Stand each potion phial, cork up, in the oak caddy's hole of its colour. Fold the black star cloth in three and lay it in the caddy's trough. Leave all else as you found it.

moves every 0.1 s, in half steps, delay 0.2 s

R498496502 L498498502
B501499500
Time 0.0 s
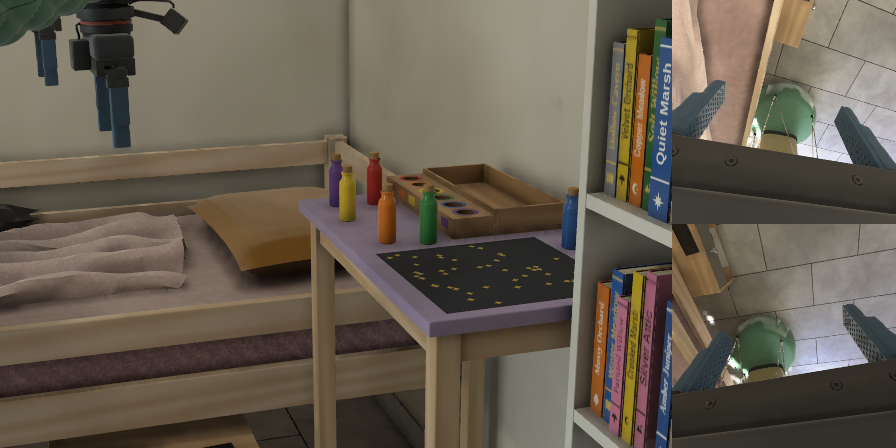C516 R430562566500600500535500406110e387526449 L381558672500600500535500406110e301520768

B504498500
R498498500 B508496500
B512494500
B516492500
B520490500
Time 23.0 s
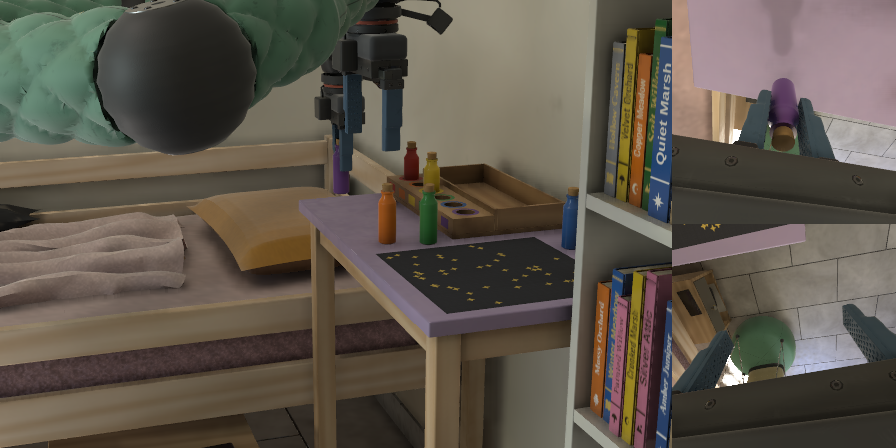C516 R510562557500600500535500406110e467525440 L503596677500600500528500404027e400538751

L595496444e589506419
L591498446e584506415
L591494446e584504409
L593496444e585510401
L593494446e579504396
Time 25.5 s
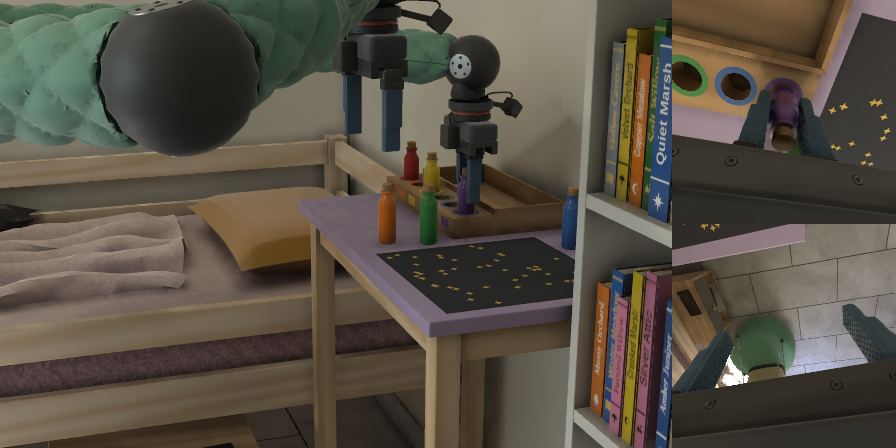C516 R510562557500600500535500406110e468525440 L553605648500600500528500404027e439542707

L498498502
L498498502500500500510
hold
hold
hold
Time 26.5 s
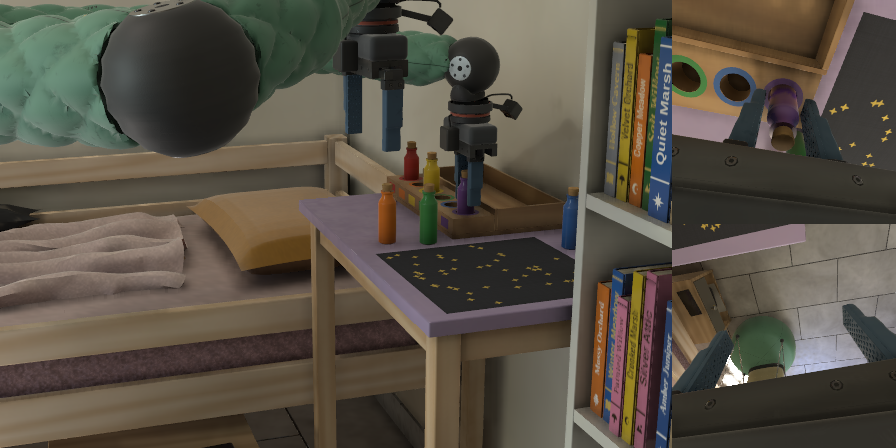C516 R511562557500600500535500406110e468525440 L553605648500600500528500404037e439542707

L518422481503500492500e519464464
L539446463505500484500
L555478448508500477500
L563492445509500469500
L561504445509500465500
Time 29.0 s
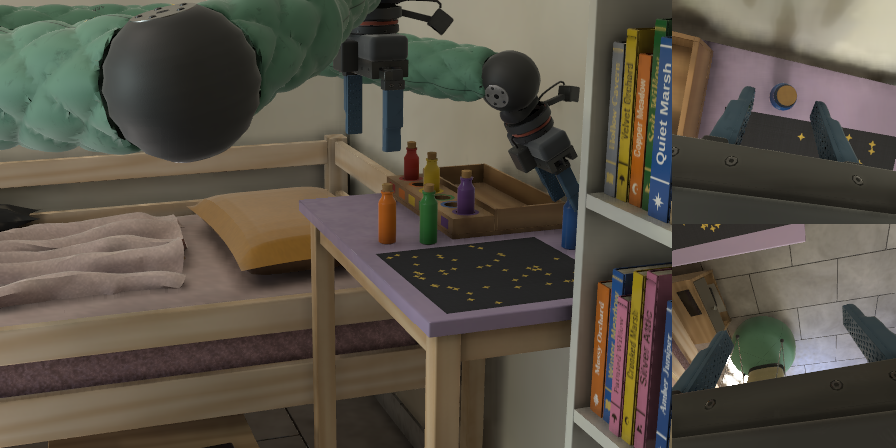C516 R511562557500600500535500406110e468526440 L589602625547587514529500404057e452541678

Le507516466
hold
L496498502
hold
hold
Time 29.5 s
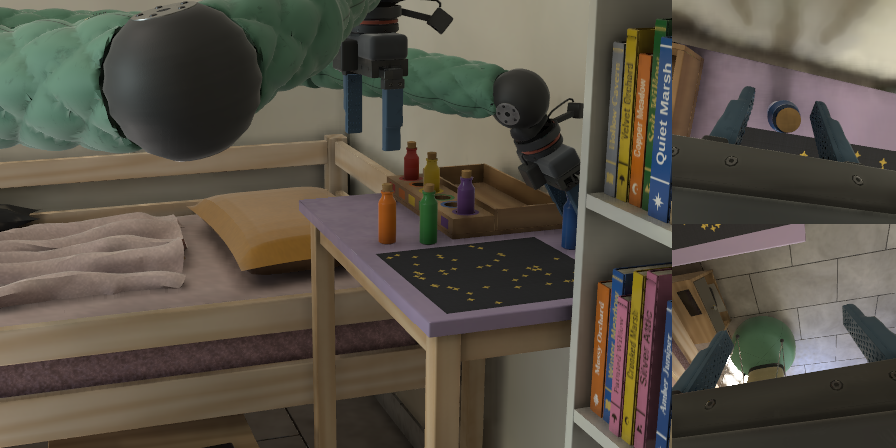C516 R511562557500600500535500406110e468525440 L592607626548587514529500404057e452543675

hold
L496494500
hold
hold
hold
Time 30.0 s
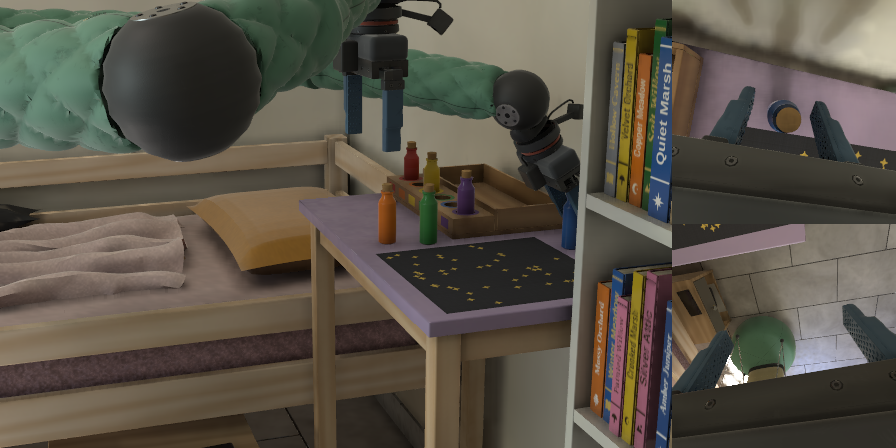C516 R511562557500600500535500406110e468525440 L592607626548587514529500404057e453543675

L496496500500500500463
hold
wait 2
L498496502
hold
L496492502
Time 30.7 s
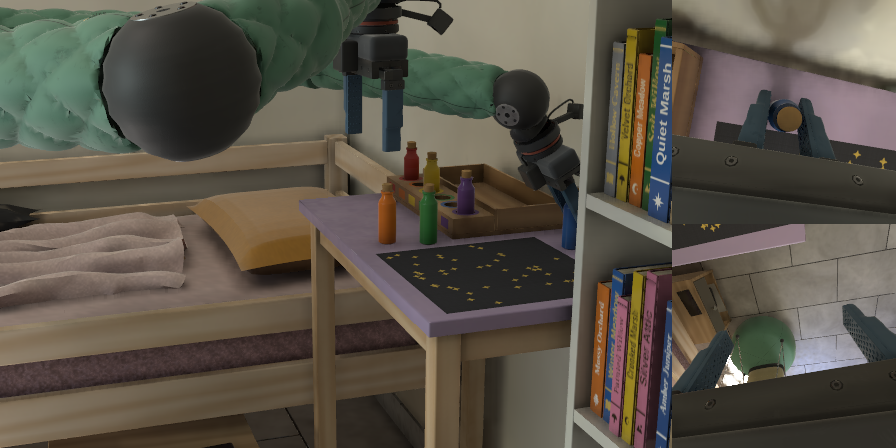C516 R511562557500600500535500406110e468525440 L592607626547587514529500404027e453543675

L496480502500500500490
L496462502
L496434500
L498410500
L496394502e506460476
L491394507e499454486
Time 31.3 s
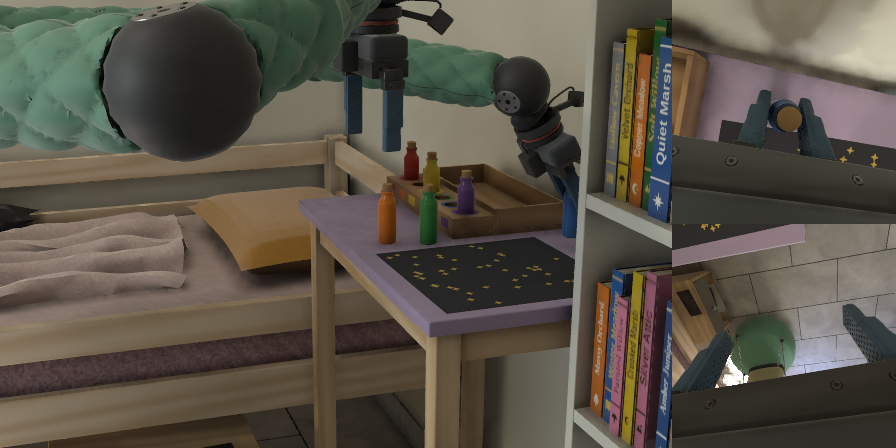C516 R511562557500600500535500406110e468525440 L592600626547587514529500404027e452540676

L470408526500504500500
L446440546498508500500
L426466562498512500500
L418486567498516500500e457502605
L416498567500518500500e451506602
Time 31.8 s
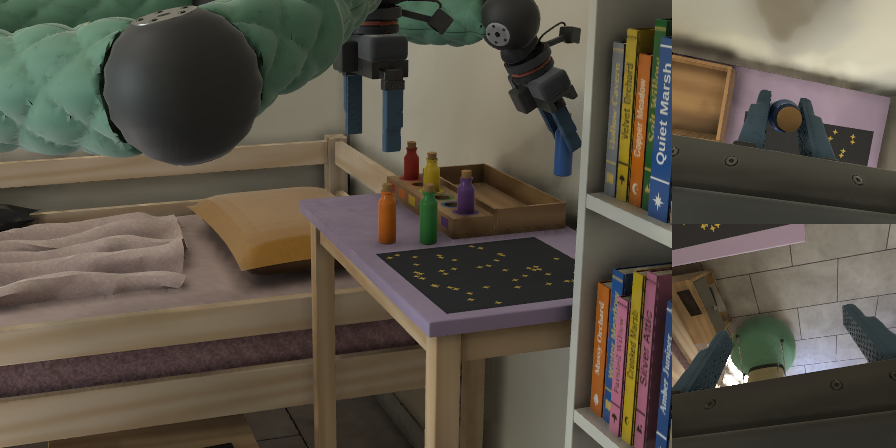C516 R511562557500600500535500406110e468526440 L587578630548587513526500403027e449527686

L414500567500518500500e447512600
L414500565500518502500e446516592
L416502567500516502500e442518587
L420504563500514502500e443516577
L429512556498512502500e448520566
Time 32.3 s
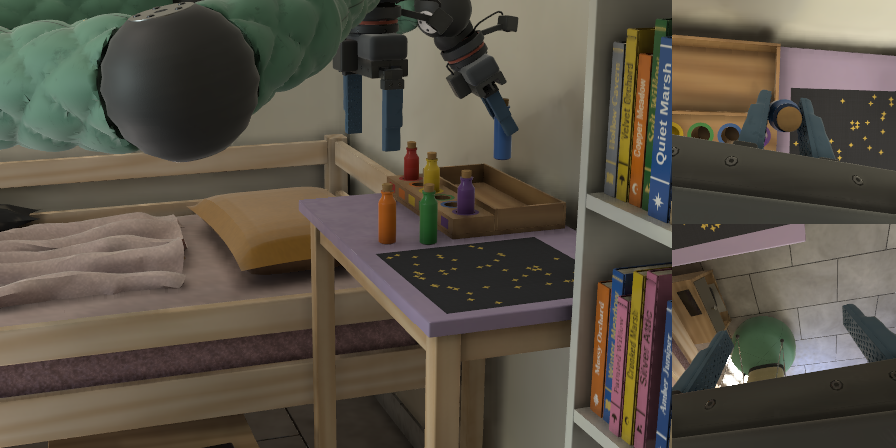C516 R511562557500600500535500406110e468526440 L566576647550586506511500401027e433526716

L448528542498508502500e464524543
L468546527500504500500
L485560511
L494558503
L496550502
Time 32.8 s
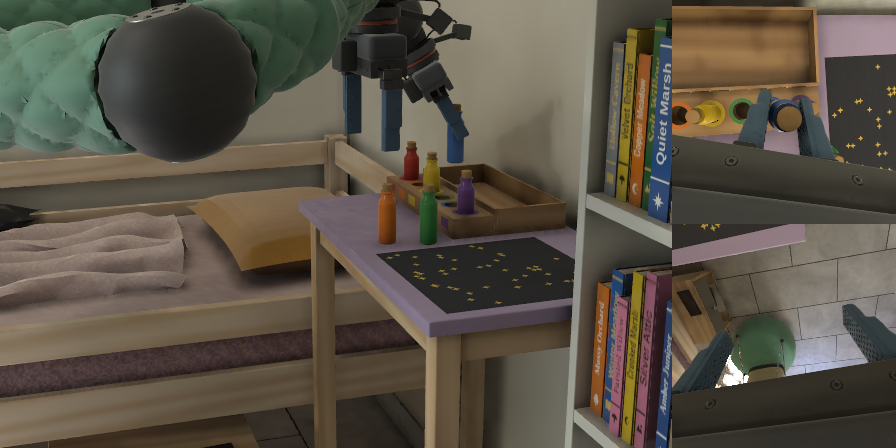C516 R510562557500600500535500406110e468526440 L551582660550587501502500400027e420529733

L496536502
L496518500
L496504500
hold
hold
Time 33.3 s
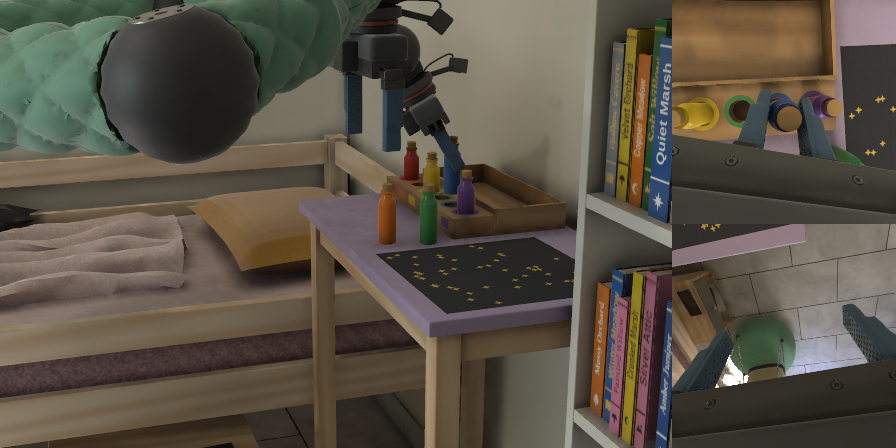C516 R511562557500600500535500406110e468526440 L550594660550587501502500400027e419536734

L500506500e511508489
L500514500e511510487
L500522500
L498528502
L498524502
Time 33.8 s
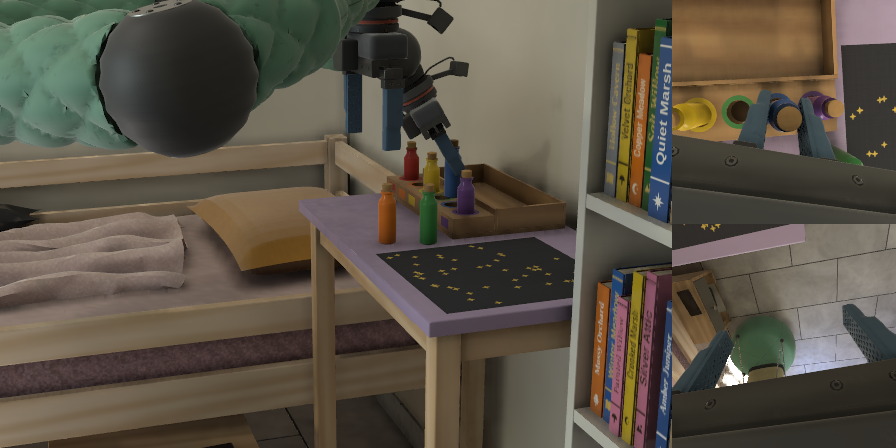C516 R511562557500600500535500406110e468525440 L550595660550587501502500400027e420536733

L496528502
L496526500
L498518500
L498510502
hold
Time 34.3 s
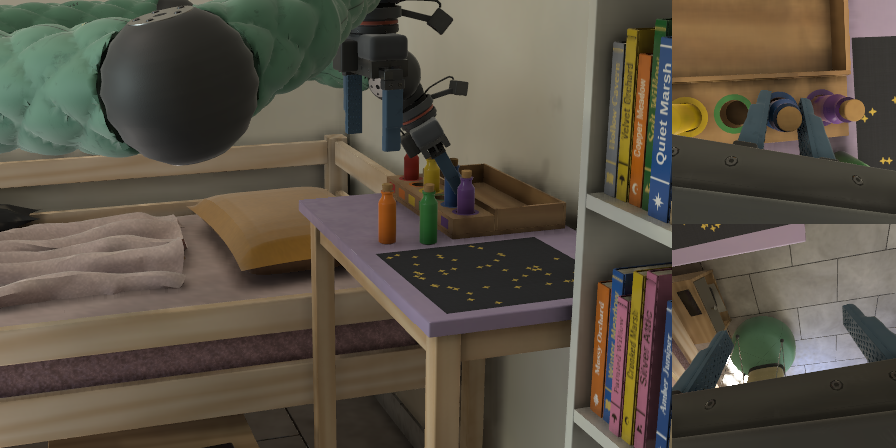C516 R511562557500600500535500406110e468526440 L550603660550587501502500400027e420540733

hold
hold
L498498500500500500510
hold
hold
hold
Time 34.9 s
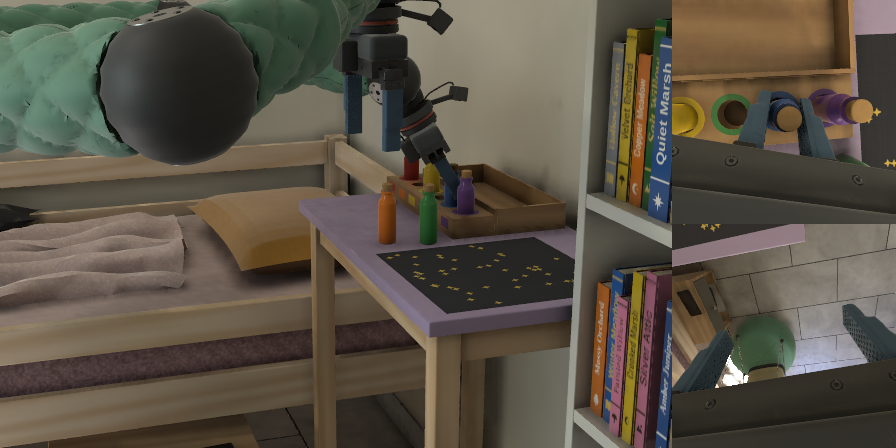C516 R511562557500600500535500406110e468526440 L550605660550587501502500400035e420541733

L498488502
L496476502
L496452502
L498426500
L491416487500500504500e511466487
L477426468499500510500e520464478
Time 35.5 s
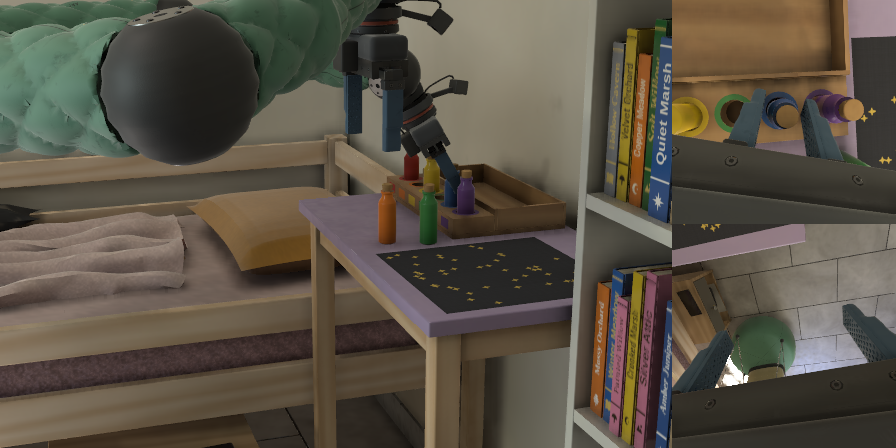C516 R511562557500600500535500406110e468526440 L550601660550587501502500400037e420540733

L463454443500500518500e529470464
L450488425500500528500e538490455
L445508419499500532500e545502448
L445508419499500534500e547498442
L450514431499500530500
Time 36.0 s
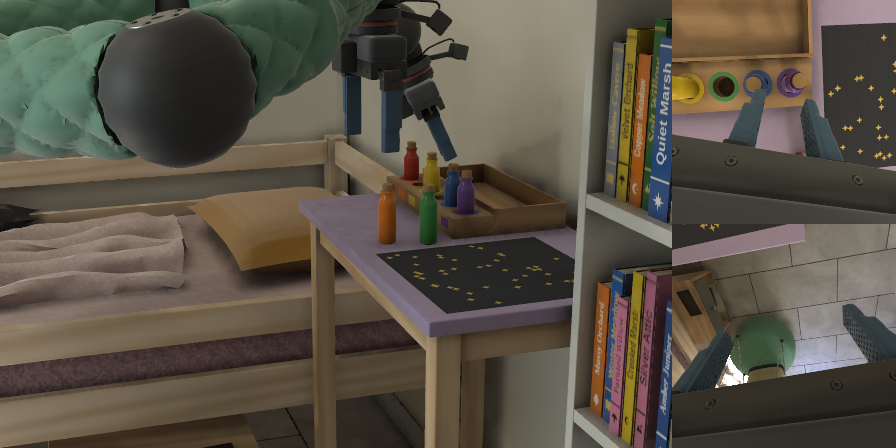C516 R510563557500600500535500406110e468527440 L544588649539592501502500400037e424531729

L466504453500500522500
L480498476499500512500
L489498491
hold
hold
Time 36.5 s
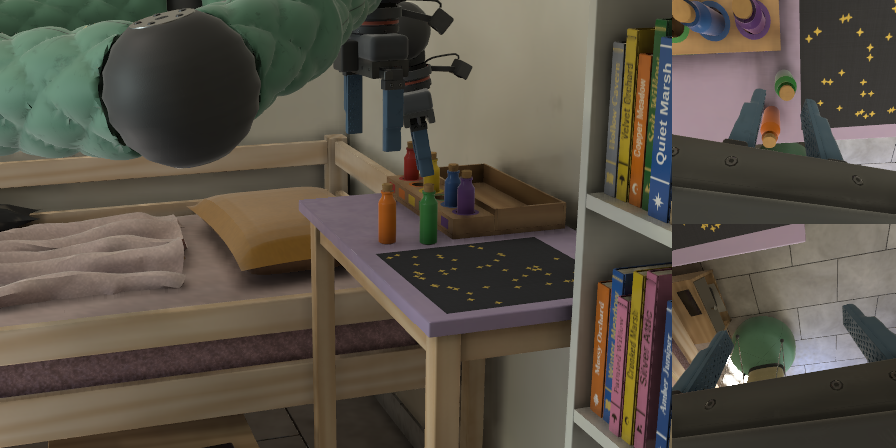C516 R511562557500600500535500406110e468527440 L534590634518598501502500400037e430530720

hold
Re505494506 L500514500500500500519e511510489
L504534500
L508556501
L510572503
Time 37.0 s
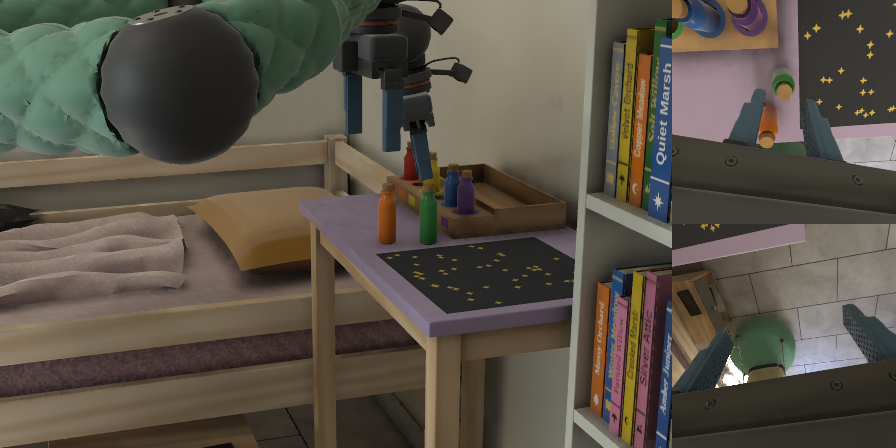C516 R511562557500600500535500406110e468526440 L534592633517599500502500400037e431530720

L510560503
L506544503e513528483
L502520502
hold
hold
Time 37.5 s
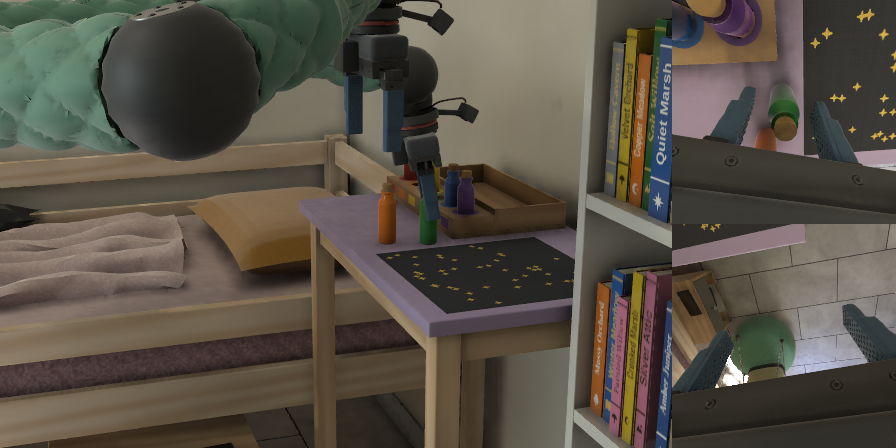C516 R511562557500600500535500406110e468525440 L537607634517599500502500400056e433538718

L498496500
L498496500500500500463
hold
hold
hold
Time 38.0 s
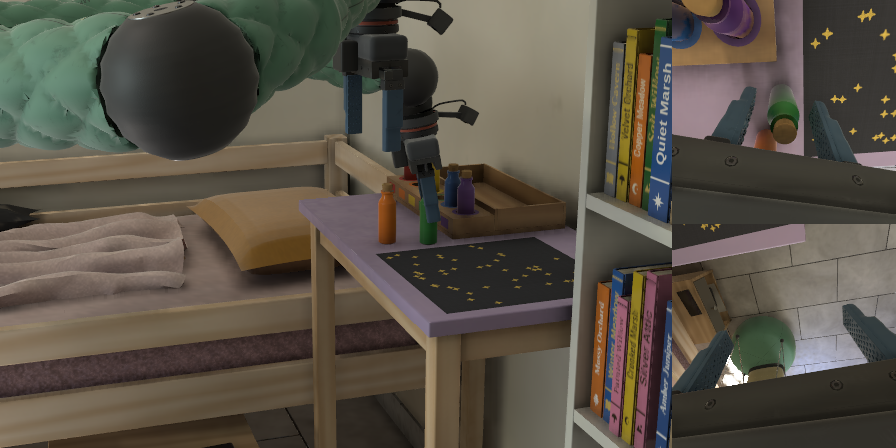C516 R511562557500600500535500406110e468525440 L537607634517599500502500400043e433538717

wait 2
L498494502
L498480502500500500490
L498460502
L498428500
L498402502e505462490
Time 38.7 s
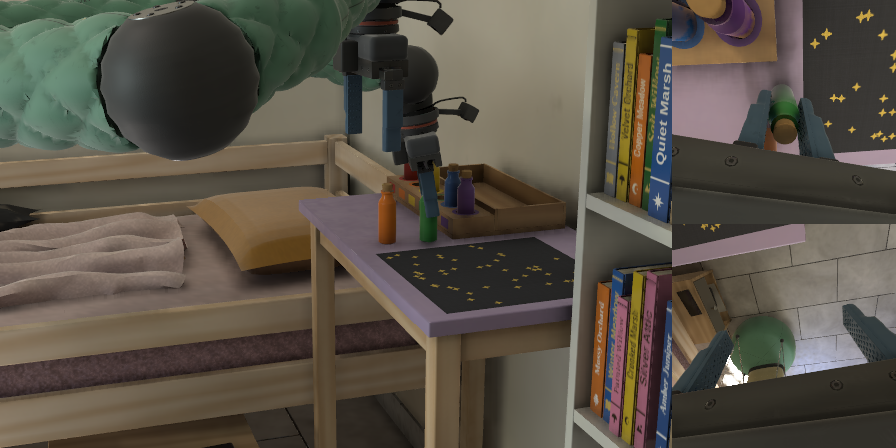C516 R511562557500600500535500406110e468525440 L537605634517599500502500400027e433537718

L498386504e505450488
L501390514e501452492
L508420549500508500500
L517452586500516500500
L523480606498522500500
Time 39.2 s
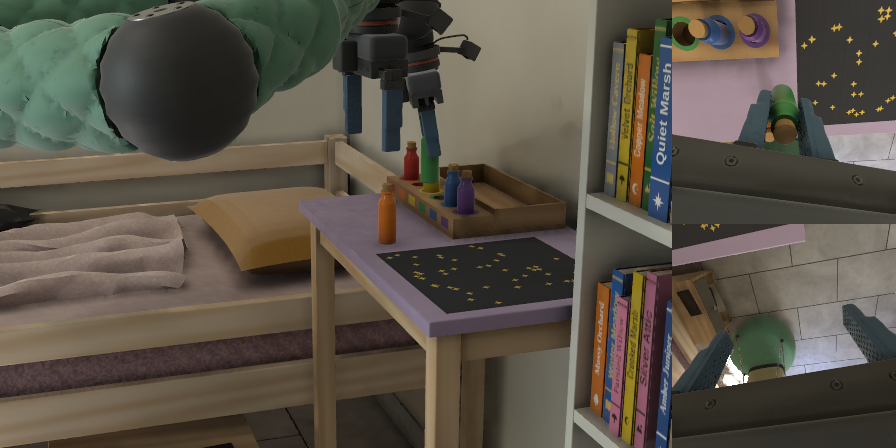C516 R511562557500600500535500406110e468526440 L537580636517598500502500400026e432525718

L525492611500524500500e482518527
L523498606500524500500e482516523
L520502596500522498500e491518515
L516520576500516498500e495530510
L510540549e504534500
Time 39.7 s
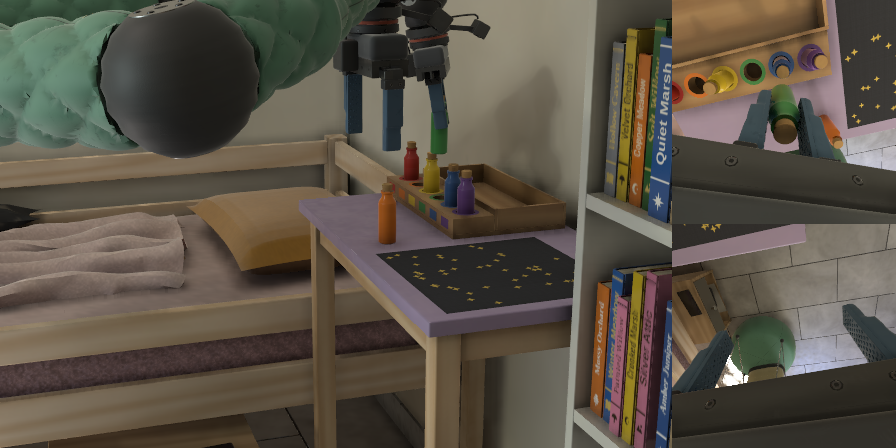C516 R511562557500600500535500406110e468525440 L544577663517599496481499402026e424525727

L502558526e508534495
L499560510e509538493
L498554502e515538487
L496542500
L496520500
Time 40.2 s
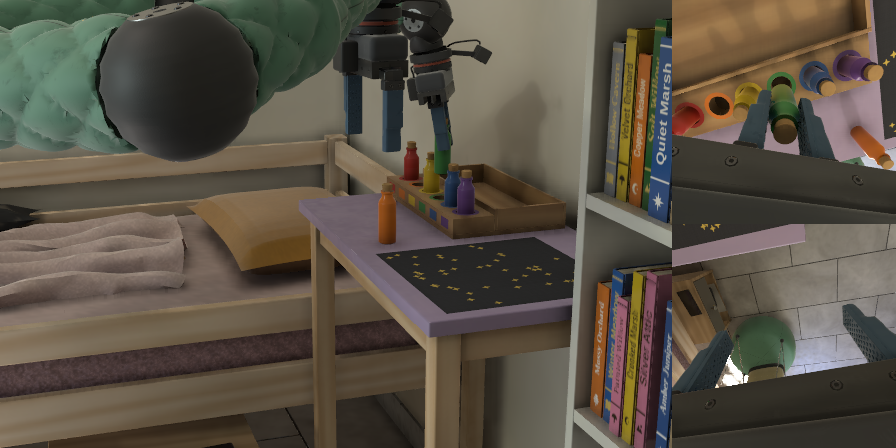C516 R511562557500600500535500406110e468526440 L546590672517598496477500403026e422532731

hold
hold
L498498502
hold
L498506502
L498514500
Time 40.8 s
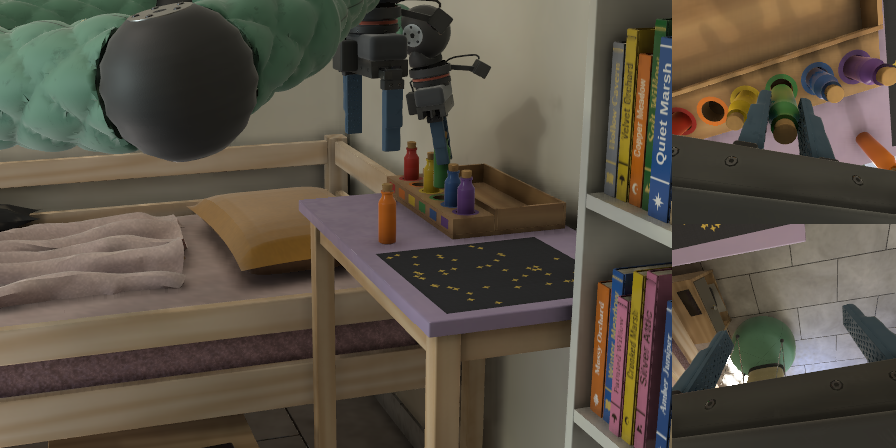C516 R511562557500600500535500406110e468526440 L546594672517598496477500403026e422535731

L498522500
L498524500
L498526502
L496528502
L496526502
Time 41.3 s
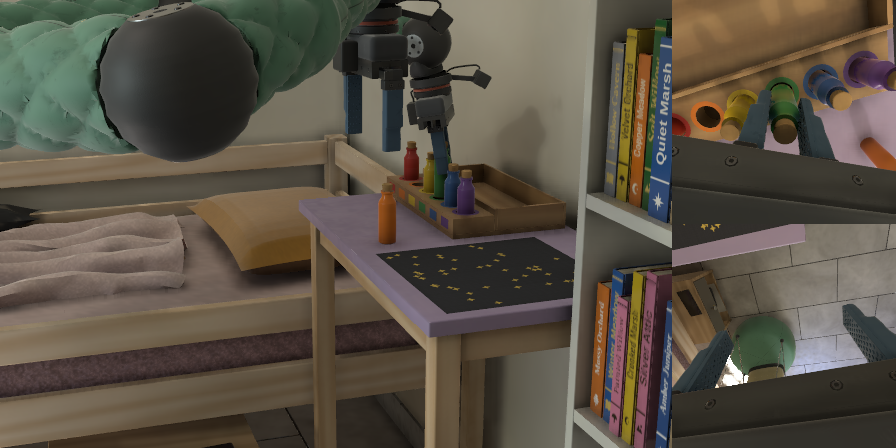C516 R511562557500600500535500406110e468526440 L546599672517598496477500403026e422538731

L498520500
L498510500e513508485
hold
hold
hold
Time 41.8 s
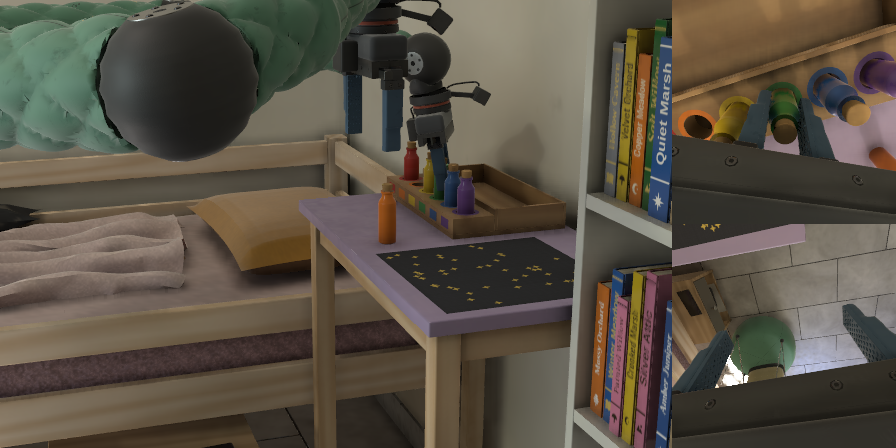C516 R511562557500600500535500406110e468526440 L546605672517598496477500403026e422541730

L498500502500500500510
hold
hold
hold
L498494500
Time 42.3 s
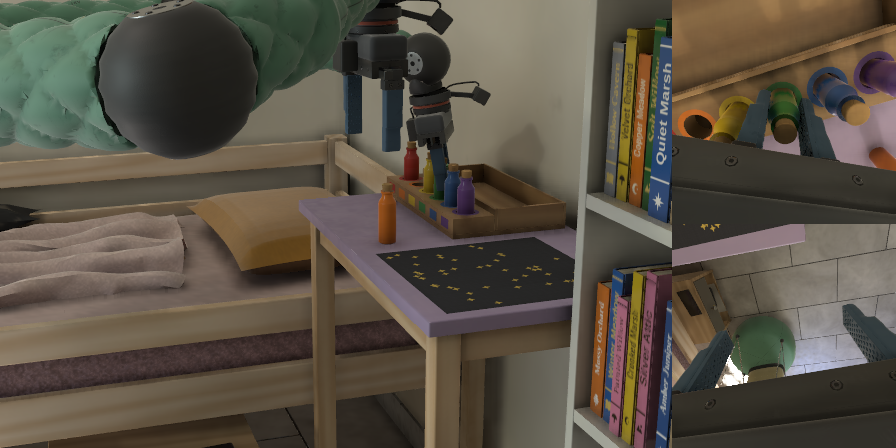C516 R511562557500600500535500406110e468525440 L546605672517598496477500403036e422540730

L496480500
L496462500
L498434502
L494416497
L480422474500500502500e513470485
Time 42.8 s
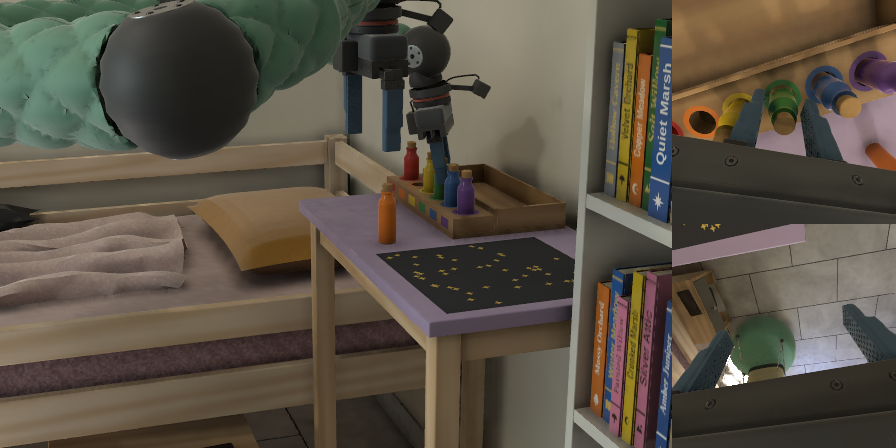C516 R511562557500600500535500406110e468525440 L546601672517598496477500403036e422539731

L462444449501500506500e516472481
L446474427503500510500e516484479
L439494418503500512500e520496476
L435508414503500514500e524508472
L437508414503500512500e527502468
